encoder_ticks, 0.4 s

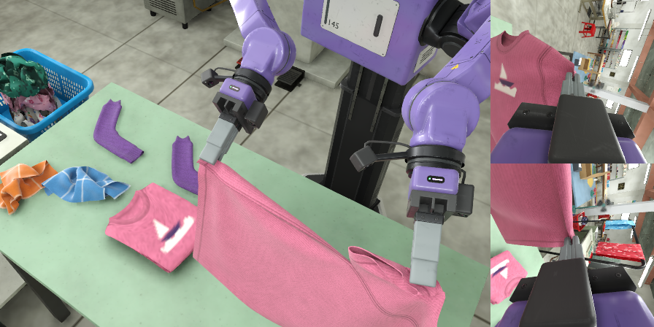R joints 117 -4 68 60 -101 -56 -2, 721 104 1275, 89 19 -43, 42 7 90, 3. L joints 151 25 8 75 -72 -40 158, 713 465 1334, 75 46 -47, 49 8 87, 3. Torso joints 842. Base. Camera 1040 483 1835, -47 -45 -76, -68 73 0
3374,2008,2826,2728,903,1416,2023,3,3768,2327,2142,2901,1227,1593,3841,3,842,0,0,2048

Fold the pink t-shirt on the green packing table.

3375,2008,2825,2730,902,1416,2024,1,3769,2327,2142,2902,1227,1593,3842,1,842,0,0,2048
